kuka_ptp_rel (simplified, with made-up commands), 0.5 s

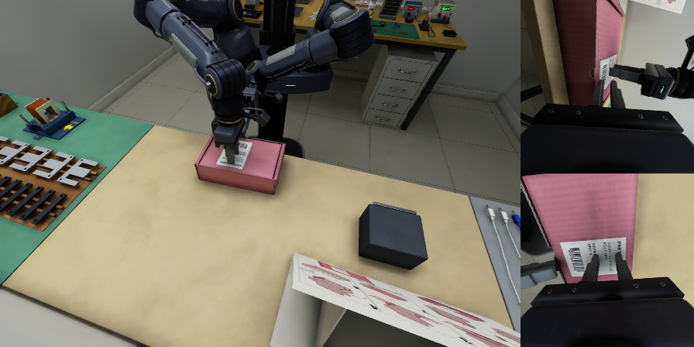R joints 15 68 50 70 -69 77 -37, 591 -115 83, 2 0 -100, 98 -17 2, 29. L joints -7 82 39 112 22 -91 35, 493 -99 93, 93 -16 -34, 33 -6 94, 11. Torso joints 529. Base. Camera 1051 -22 554, -64 -2 -76, -6 100 2

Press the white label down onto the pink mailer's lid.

R: PTP_REL {A1 0.12, A2 -2.43, A3 0.60, A4 2.45, A5 1.23, A6 0.70, A7 1.20}
L: PTP_REL {A1 -2.35, A2 -2.06, A3 3.74, A4 8.81, A5 4.79, A6 -8.92, A7 1.59}
